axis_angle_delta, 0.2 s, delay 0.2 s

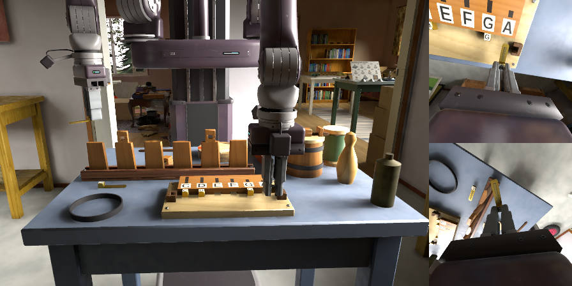R 253 -300 159, 1 0 -100, -82 -57 0, 11. L 524 91 57, 1 -1 -100, 8 100 0, 11. Base. Camera 1037 -78 299, -96 10 -28, 11 99 -1

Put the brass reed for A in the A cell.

right position: 0.0 0.0 0.0; gripper: 0.0
left position: -0.1 -0.1 -0.9; rotation: 0.11 0.13 0.99 0.5; gripper: 0.0
base: 0.0 0.0 0.0
